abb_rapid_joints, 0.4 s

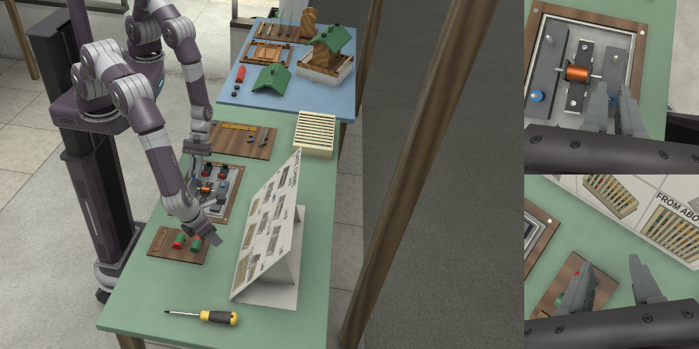R joints 41 48 38 63 -136 -37 -123, 465 -420 115, 30 30 -91, 70 -72 0, 44. L joints -35 29 81 57 -75 -29 -157, 317 -122 67, 0 -58 -82, -100 0 0, 15. Torso joints 877. Base. Camera 701 -1195 1074, -10 74 -66, 98 17 5
T_ROB_R: MoveAbsJ [41.3,47.8,38.2,63.2,-135.8,-37.3,-122.8], vmax, fine, tool0;
T_ROB_R: g_MoveTo 44.3;
T_ROB_L: MoveAbsJ [-35.2,28.7,80.7,56.9,-74.6,-29.3,-156.8], vmax, fine, tool0;
T_ROB_L: g_MoveTo 14.9;
Set_torso [877.5];
Set_base [0.0,0.0,0.0];

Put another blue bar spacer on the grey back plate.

T_ROB_R: g_MoveTo 44.9;
T_ROB_L: MoveAbsJ [-35.2,31.0,80.9,54.8,-73.9,-29.4,-157.6], vmax, fine, tool0;
T_ROB_L: g_MoveTo 10.3;
Set_base [0.0,0.1,0.0];
